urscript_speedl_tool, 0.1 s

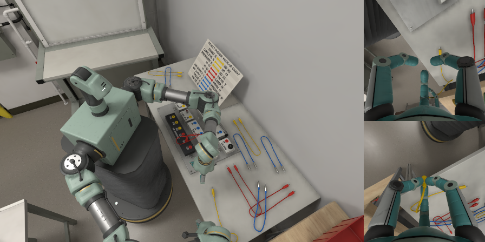R 88 977 98, -13 97 22, 50 -13 86, 6, tips 0 -11 145, 9 5 145, -10 6 144. L 97 903 333, 0 100 -1, 90 0 43, 28, tips 0 22 133, 19 -11 132, -19 -11 132. Base. Camera 1044, 0 82 57, 100 0 0

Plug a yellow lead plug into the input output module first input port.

speedl(in_tool([0.067, 0.008, 0.017, -0.04, -0.08, 0.03]), a=5) # right
rq_move(216) # right
set_thumb([0.000, 0.000, 0.000]) # right
set_index([0.000, 0.000, 0.000]) # right
set_middle([0.000, 0.000, 0.000]) # right
speedl(in_tool([0.004, -0.001, -0.002, 0.00, 0.00, 0.00]), a=5) # left
rq_move(204) # left
set_thumb([0.000, 0.000, 0.000]) # left
set_index([0.000, 0.000, 0.000]) # left
set_middle([0.000, 0.000, 0.000]) # left
set_base([0.052, -0.056, 0.07])
